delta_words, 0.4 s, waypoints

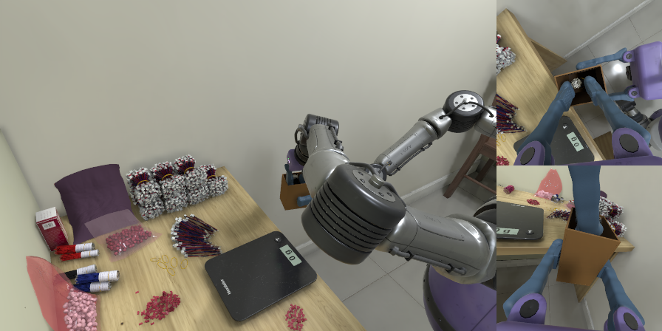R 154 588 685, -97 17 -17, -18 0 98, 51. L 142 536 678, -8 92 38, 98 0 21, 19. Camera 649, 1 59 81, 100 -2 0

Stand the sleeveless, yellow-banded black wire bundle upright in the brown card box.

R right 0 close 2 L down 1 near 1 open 15
